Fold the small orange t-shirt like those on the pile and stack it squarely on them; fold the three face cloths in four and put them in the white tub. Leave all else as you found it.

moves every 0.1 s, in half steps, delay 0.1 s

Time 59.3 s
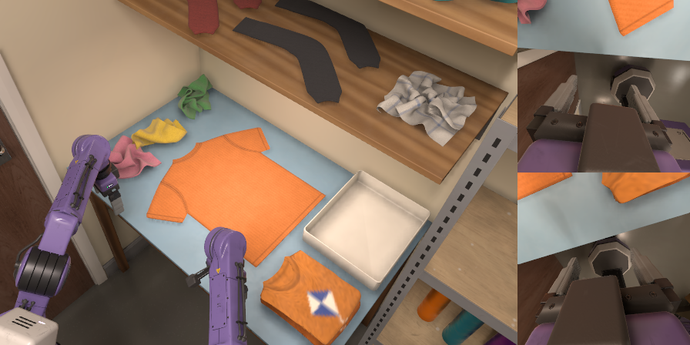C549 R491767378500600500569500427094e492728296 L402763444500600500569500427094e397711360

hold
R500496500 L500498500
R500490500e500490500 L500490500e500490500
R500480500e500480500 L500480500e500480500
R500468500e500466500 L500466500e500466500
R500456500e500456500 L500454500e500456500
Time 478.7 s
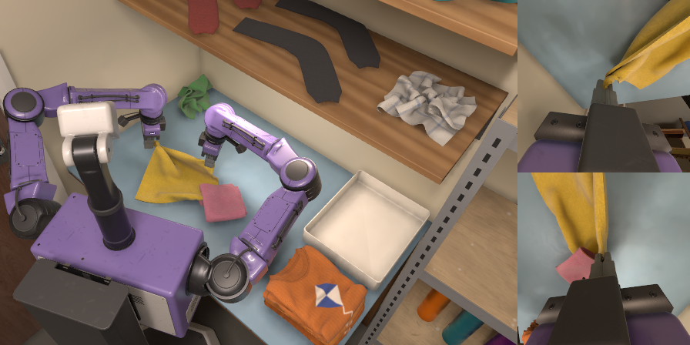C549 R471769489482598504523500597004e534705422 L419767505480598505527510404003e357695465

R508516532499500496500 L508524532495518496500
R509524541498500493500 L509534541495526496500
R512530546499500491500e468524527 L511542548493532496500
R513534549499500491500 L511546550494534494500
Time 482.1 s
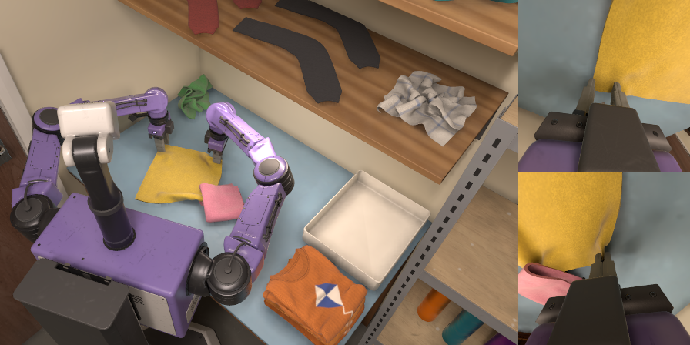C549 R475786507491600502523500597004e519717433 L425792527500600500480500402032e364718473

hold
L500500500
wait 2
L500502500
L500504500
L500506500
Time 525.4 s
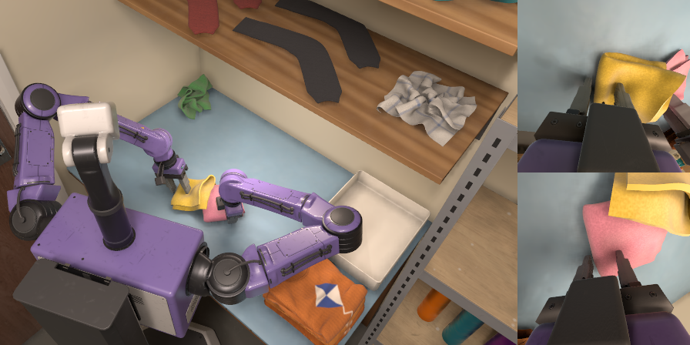C549 R489792455494597524475475594044e560718396 L447791478524597494594475476044e368689464

R499506502 L500504500
R499506502 L500504500
R499506502
R501506503 L502504501
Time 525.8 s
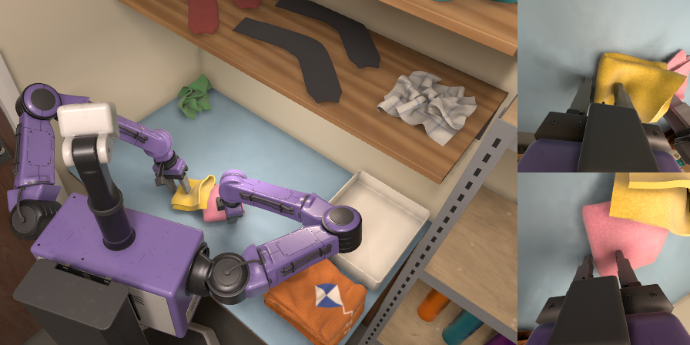C549 R489792456494597524475475594044e559718396 L447792478524597494594475476044e368690465

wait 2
L500504500
R500504500
L500504500
hold
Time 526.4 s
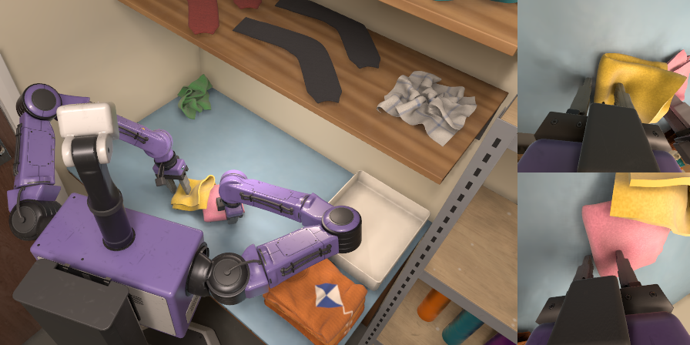C549 R489793456494597524475475594044e559718396 L447792477524597494594475476044e368690465

hold
R499504502500500500496 L503504499500500500496
R499504504504500501500 L504504499499500496500
R498504506506500502496 L504504499498500493496
R498504506508500503500 L506502500499500491500
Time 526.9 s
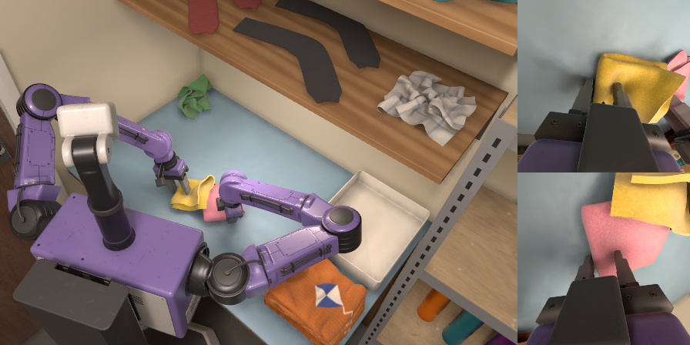C549 R489793456494597525475474593036e560719396 L448792477525597494594474477036e368690465

R500504506509500503495 L506502500497500491495
R499504508511500504500 L507502498497500489500
R499502508513500504496 L507504498496500486496
R499502508515500505500 L507502498496500486500
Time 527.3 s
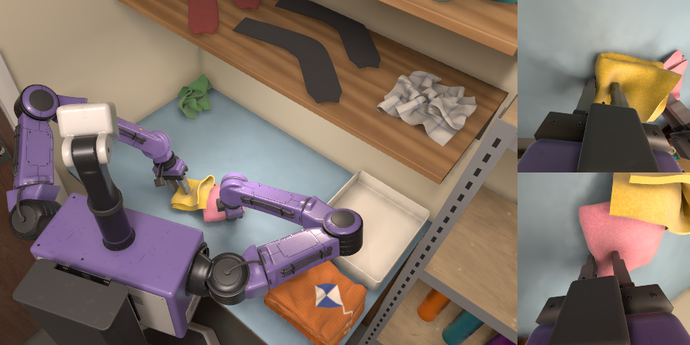C549 R489793457492595530475468592028e561720394 L449792477531595492592468477028e365692465

R497502508515500505495 L506502500495500484495
R497504508515500505500 L507502498495500484500
R497502508514500503495 L507502498496500486496
R497502508 L507502498
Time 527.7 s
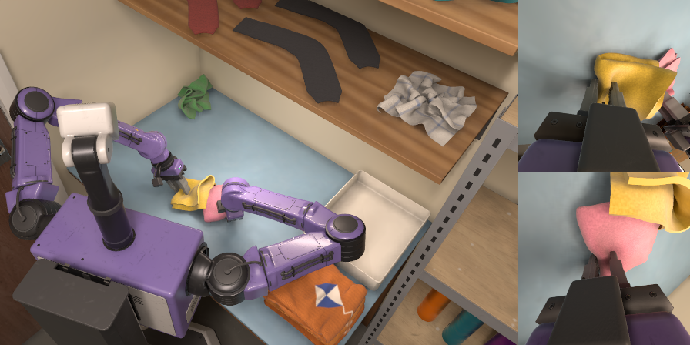C549 R489793458490592538476460589020e562721391 L450792477539592490589460478020e360695466

R499500508506500502495 L506500500499500496495
R499502508 L507500498
R499502508499500502492 L507500498500500500492
R499502508500500500492 L509500499500500500492
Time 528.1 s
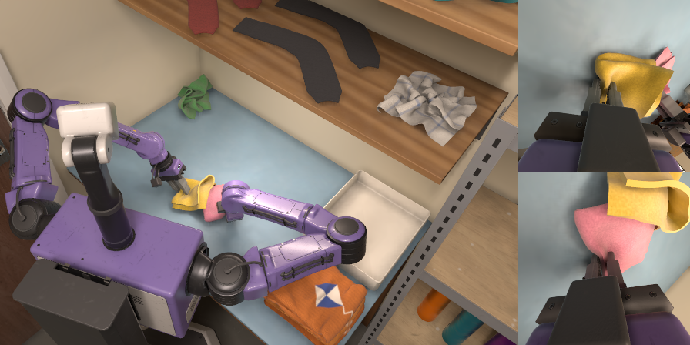C549 R488792459489590541477457587011e562721391 L451792477541590490588457478012e360696466

R500502506500500500494 L506502500500500500494
R501502504500500500494 L506502500498500499494
R501504504500500500495 L502504501498500499495
R501504504500500500495 L502506501500500500495
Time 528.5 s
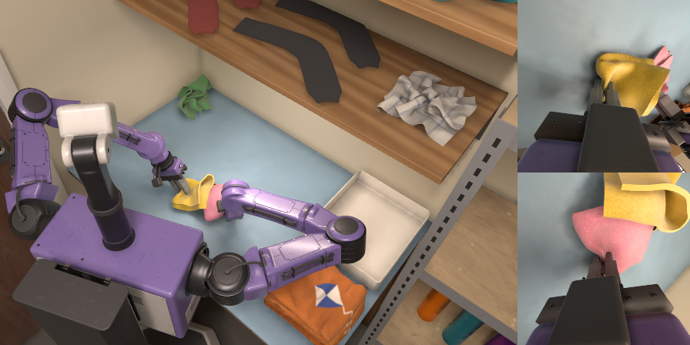C549 R488792459489590541476457587010e562721391 L451791476541590490588457478010e360696466

R499504504498500499495 L502506501500502500495
R499504502 L500504500
hold
R501506503
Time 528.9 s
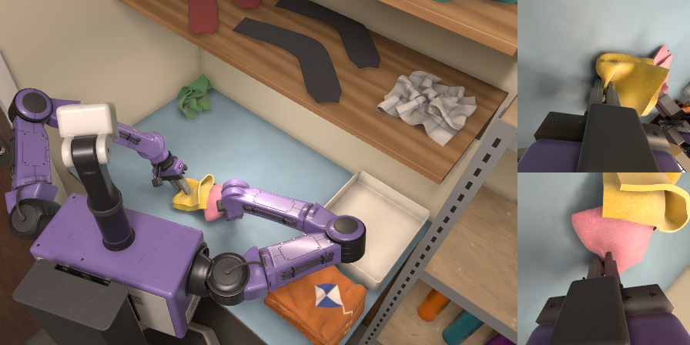C549 R488792459489591541476458587010e562721392 L451791476542590490588457478010e360696466

R501506503500500500500 L502506501
R499504502
hold
L500504500
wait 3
R502500501 L500502500
R502494501498500499500 L500496500499500502500
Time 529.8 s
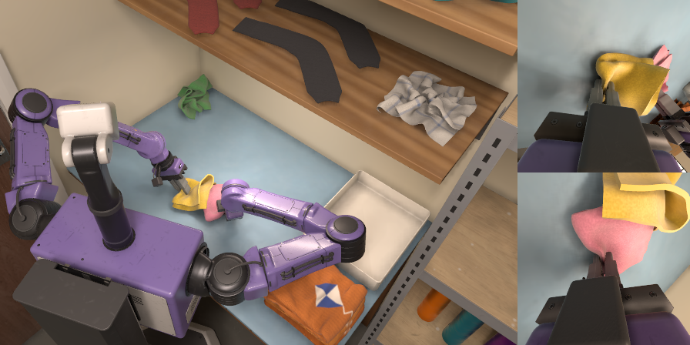C549 R488792460489590541476457587010e562721392 L451791476542590489588457478009e360696466

R502482501496500499500 L500484500501500504500
R502468501494500498500 L500472500502500507500
R503456499492500497500 L497460501502500507500
R503448499492500497500 L497450501502498507500
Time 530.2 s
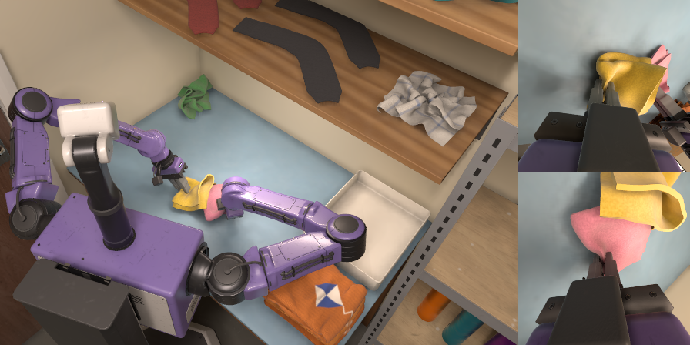C549 R489789460489591539476459588009e561719391 L451789477539591490589459477009e361693465

R502442501494500498500 L497446503504500508500
R503442505494500498500 L498444506504500508500
R503440511497500497500 L501442511506500506500e496472482
R503442516 L503442516507500504500e495476484
